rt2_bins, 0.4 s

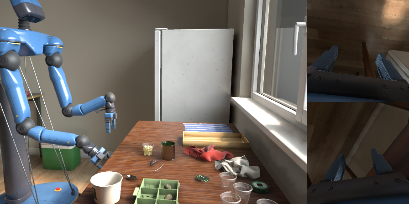R 607 -142 612, 72 12 -68, 44 68 59, 64. L 472 226 725, 0 0 -100, 0 100 0, 94. Base. Camera 1067 -1409 1215, -17 97 -17, 98 17 0

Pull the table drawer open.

0 138 121 138 166 93 98 101 128 128 128 128 128 128 0 128 128 128
